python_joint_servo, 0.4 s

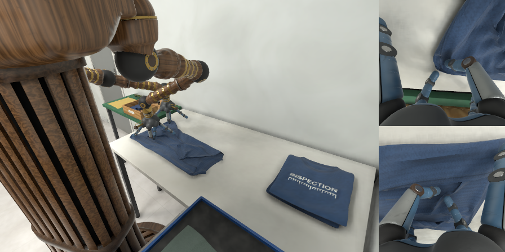R joints 13 76 -119 98 60 -63 82, 584 75 21, 17 4 -99, 95 26 17, 19, tips 0 -18 178, 145 0 159, 0 21 179, -146 0 157. L joints 11 70 -101 49 76 -66 63, 845 66 22, 9 3 -100, -94 -33 -10, 28, tips 0 23 179, 144 0 160, 0 -24 179, -146 0 157. Torso joints 441. Base. Camera -422 -579 694, 83 31 -47, 31 -95 -8
right.servo_j([0.235, 1.329, -2.070, 1.703, 1.040, -1.096, 1.423])
right.gripper.move(0.019)
right.move_thumb(0.000, -0.018, 0.178)
right.move_index(0.145, 0.000, 0.159)
right.move_middle(0.000, 0.021, 0.179)
right.move_ring(-0.146, 0.000, 0.157)
left.servo_j([0.191, 1.229, -1.766, 0.855, 1.332, -1.154, 1.100])
left.gripper.move(0.028)
left.move_thumb(0.000, 0.023, 0.179)
left.move_index(0.144, 0.000, 0.160)
left.move_middle(0.000, -0.024, 0.179)
left.move_ring(-0.146, 0.000, 0.157)
torso.move(0.441)
base.move(0.000, 0.000, 0.000)

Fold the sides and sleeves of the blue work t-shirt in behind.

right.servo_j([0.236, 1.328, -2.072, 1.702, 1.037, -1.094, 1.423])
right.gripper.move(0.022)
right.move_thumb(0.000, -0.021, 0.180)
right.move_index(0.147, 0.000, 0.157)
right.move_middle(0.000, 0.021, 0.180)
left.servo_j([0.122, 1.220, -1.735, 0.734, 1.350, -1.146, 1.041])
left.gripper.move(0.029)
left.move_thumb(0.000, 0.025, 0.179)
left.move_index(0.146, 0.000, 0.157)
